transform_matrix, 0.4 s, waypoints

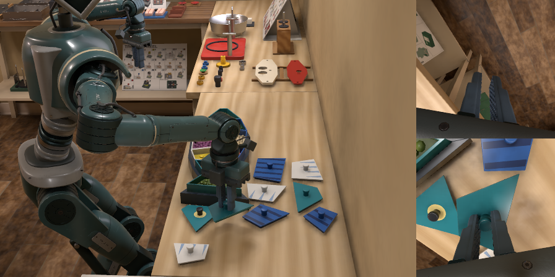R 280 -496 76, 1 0 -100, 53 -85 1, 16. L 306 323 181, 0 1 -100, -36 93 1, 12. Base. Camera -176 -1565 847, 32 83 -45, 92 -38 -4
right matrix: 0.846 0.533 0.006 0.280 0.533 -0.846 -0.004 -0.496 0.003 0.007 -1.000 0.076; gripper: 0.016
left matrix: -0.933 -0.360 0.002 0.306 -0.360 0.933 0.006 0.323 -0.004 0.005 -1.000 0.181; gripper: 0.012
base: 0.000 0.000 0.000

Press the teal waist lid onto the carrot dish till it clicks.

right matrix: 0.393 0.920 0.003 0.294 0.920 -0.393 -0.003 -0.436 -0.001 0.004 -1.000 0.096; gripper: 0.000
left matrix: -0.933 -0.359 0.000 0.306 -0.359 0.933 -0.003 0.323 0.001 -0.003 -1.000 0.182
